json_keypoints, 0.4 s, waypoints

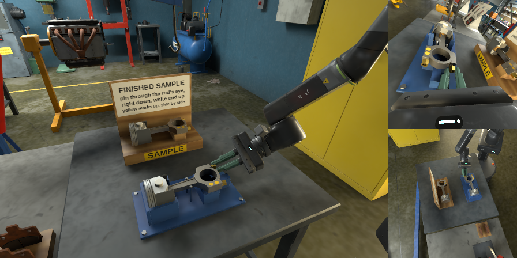R 619 -179 55, 86 29 -41, 46 -78 42, 13. Base. Camera 628 290 465, 11 -85 -52, -99 -13 1
{"arm": {"points": [516.0, -213.9, 104.4, 611.8, -166.0, 47.9, 627.1, -191.7, 61.5]}, "base": [0.0, 0.0, 0.000]}

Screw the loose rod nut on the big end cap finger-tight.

{"arm": {"points": [536.8, -246.8, 107.1, 613.3, -166.5, 58.9, 627.6, -191.0, 50.0]}, "base": [0.3, 0.8, 0.000]}
